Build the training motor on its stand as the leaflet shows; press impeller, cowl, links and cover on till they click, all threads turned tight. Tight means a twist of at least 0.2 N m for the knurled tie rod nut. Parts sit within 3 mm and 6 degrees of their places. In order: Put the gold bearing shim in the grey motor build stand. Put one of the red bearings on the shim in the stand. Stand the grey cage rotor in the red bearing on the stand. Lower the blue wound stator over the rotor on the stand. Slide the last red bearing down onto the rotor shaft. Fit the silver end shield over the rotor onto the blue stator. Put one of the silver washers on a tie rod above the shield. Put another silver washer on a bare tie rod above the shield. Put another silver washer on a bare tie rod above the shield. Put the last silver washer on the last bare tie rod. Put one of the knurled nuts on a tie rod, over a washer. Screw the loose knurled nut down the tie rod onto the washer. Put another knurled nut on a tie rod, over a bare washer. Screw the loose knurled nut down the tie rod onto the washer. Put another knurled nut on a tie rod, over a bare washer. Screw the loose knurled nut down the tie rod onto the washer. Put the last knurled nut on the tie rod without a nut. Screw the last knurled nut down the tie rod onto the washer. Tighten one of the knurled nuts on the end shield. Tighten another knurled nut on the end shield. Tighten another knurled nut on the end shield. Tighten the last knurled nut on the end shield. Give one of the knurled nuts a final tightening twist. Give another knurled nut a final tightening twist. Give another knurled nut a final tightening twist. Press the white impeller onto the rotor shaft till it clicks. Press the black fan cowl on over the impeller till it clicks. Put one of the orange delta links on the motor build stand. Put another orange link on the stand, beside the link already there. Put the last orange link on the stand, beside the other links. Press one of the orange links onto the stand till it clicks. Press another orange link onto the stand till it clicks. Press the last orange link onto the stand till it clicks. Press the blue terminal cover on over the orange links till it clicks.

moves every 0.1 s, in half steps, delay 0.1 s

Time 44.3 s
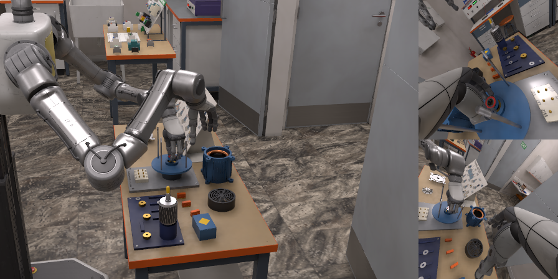C525 R498663606500600500544500590104t509490633i525612635m507613635r489613631e435654528 L472713664500600500450500587027t515472634i526429636m507429635r489453560e396672745

Lt501486496
Lt501486496
Lt501486496
Lt501487497i498509498
L497498503t501487497
Lt501486497
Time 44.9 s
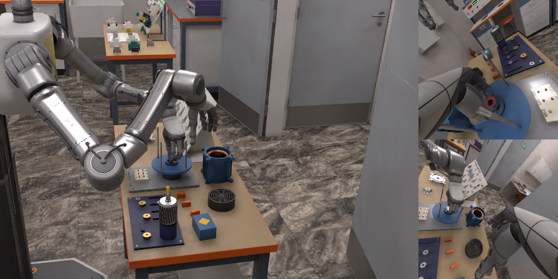C525 R498663606500600500544500590104t509490633i525612635m507613635r489613631e435654528 L472713664500600500450500587027t515472634i526429636m507429635r489453560e396672745

Lt501486497
Lt501486497
Lt501486497
L496498499502500500500t501486496
L496500499t501486496
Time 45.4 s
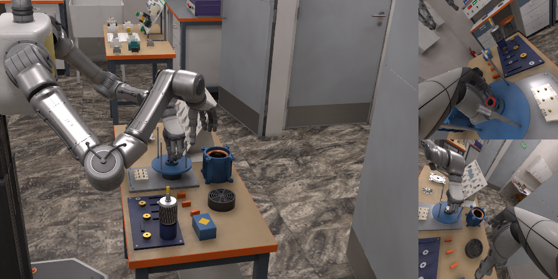C525 R498663606500600500544500590104t509490633i525612635m507613635r489613631e435654528 L472713665500600500450500587027t515473634i526429636m507429635r489453560e396672746

L498502500503500503500t501486496
L498504502t501486497
L498506502t501486497
L496508501t501486497
L496508499502500500500t501486497
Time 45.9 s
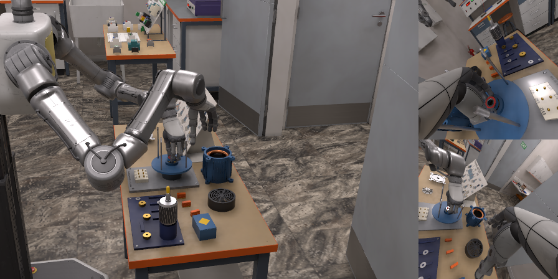C525 R498663606500600500544500590104t509490633i525612635m507613635r489613631e435654528 L472715665499600502450498587027t515473634i526429636m507429635r489453560e397672745

L498510500t501486497
L498506502t501486497
L498498502t501485496i499507498
Lt501485496
Lt500492498i499507498m500506498
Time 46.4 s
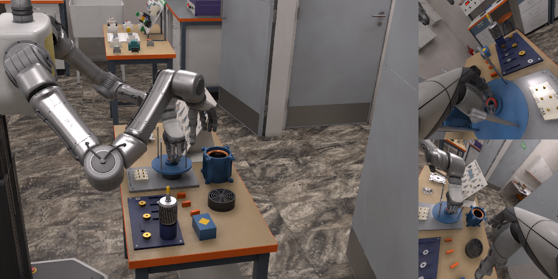C525 R498663606500600500544500590104t509490633i525612635m507613635r489613631e435654528 L472716664499600503450497587014t517462632i525433635m507432634r489453560e397672744

Lt499496499
Lt499496500i499506499
Lt499496499i499507498m500506498
L498498502t499496499
Lt499495498i499507498m500507498
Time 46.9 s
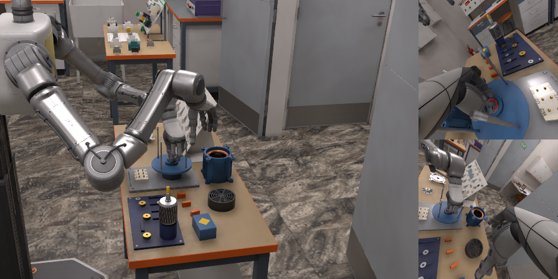C525 R498663606500600500544500590104t509490633i525612635m507613635r489613631e435654528 L472715664499600503450497587010t517460632i525435635m507433634r489453560e397672744

Lt499496500
Lt499498500i500505499
Lt499498500i500506499
Lt499499499i500503499m500503499
Lt500500499i499500500m500501500
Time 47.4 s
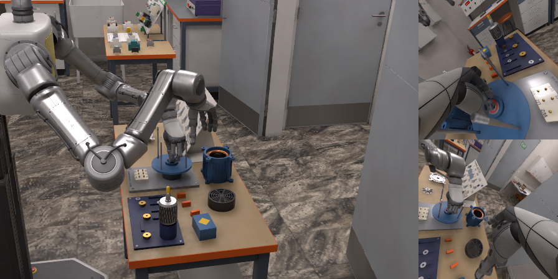C525 R498663606500600500544500590104t509490633i525612635m507613635r489613631e435654528 L472715664499600503450497587003t518456631i526438635m507435634r489453560e398672744

Lt500501500i499499500m500499500
Lt500502501
Li500500499m500499499
Lt500502500i500500499
Lt499504500i500497499m500496500
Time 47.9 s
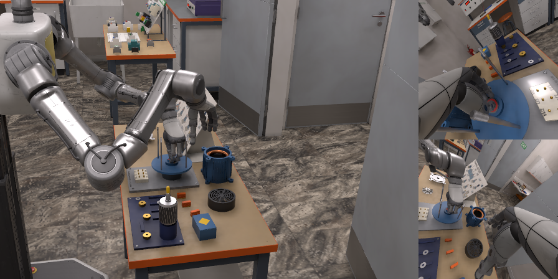C525 R498663606500600500544500590104t509490633i525612635m507613635r489613631e435654528 L472715664499600503450497587008t518457631i525434635m507433634r489453560e397672744

Lt498512502i500490500m500491501r500502504
Lt497517503i500485500m500488501r500501505
Lt497515502i500490501m500492501r500501506
Lr500501506
Lt499504500
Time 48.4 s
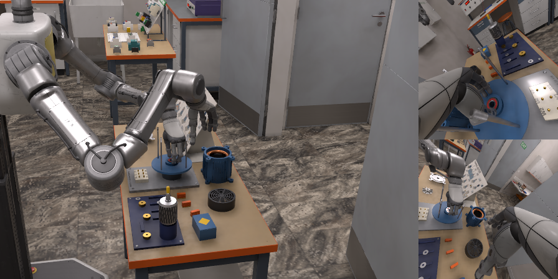C525 R498663606500600500544500590104t509490633i525612635m507613635r489613631e435654528 L472715664498600503450497586038t514475634i525420635m507421635r489455566e397672744

Lr500502504
Lt500501500r500501502
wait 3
Rr500495501 Lt500501501
Rr499471498
Ri501500500r499437474
